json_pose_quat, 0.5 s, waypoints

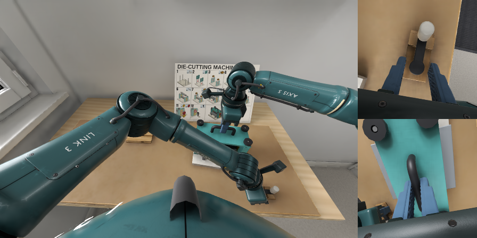R 447 -153 161, 0 0 -100, 99 -14 0, 11. L 271 -267 32, 0 -53 -85, -100 1 -1, 36. Base. Camera 111 3 541, 71 2 -71, 3 -100 0
{"right": {"position": [0.447, -0.153, 0.161], "rotation": [0.000, 0.756, 0.655, -0.003], "gripper": 0.011}, "left": {"position": [0.271, -0.267, 0.032], "rotation": [0.190, 0.675, -0.686, 0.196], "gripper": 0.036}, "base": [0.000, 0.000, 0.000]}

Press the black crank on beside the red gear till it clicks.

{"right": {"position": [0.447, -0.153, 0.162], "rotation": [-0.001, 0.756, 0.655, 0.000], "gripper": 0.000}, "left": {"position": [0.271, -0.268, 0.031], "gripper": 0.000}}
